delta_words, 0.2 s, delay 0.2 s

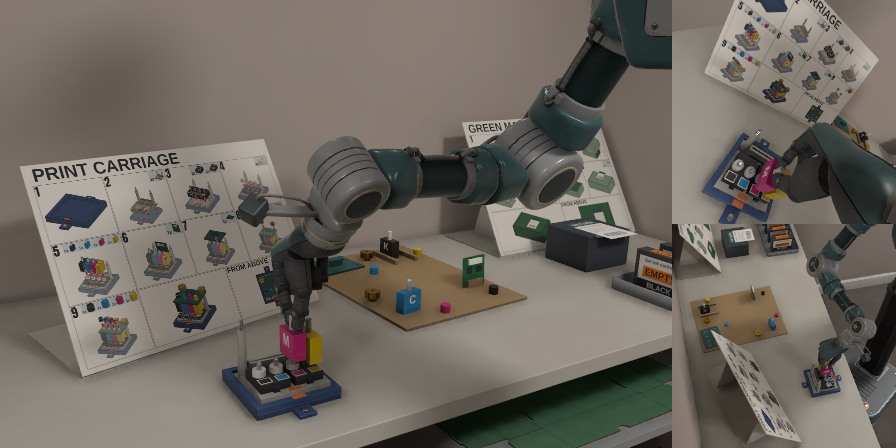R -48 343 814, 0 100 0, -47 -1 88, 0, tips 15 38 124, 17 56 125, 6 44 67, -10 38 59, -21 39 54. Base. Camera 445, 0 26 97, 100 -1 0

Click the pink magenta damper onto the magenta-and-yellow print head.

R down 6 near 1t501506498i501493498m500500500r500500500l501500501 B500500500
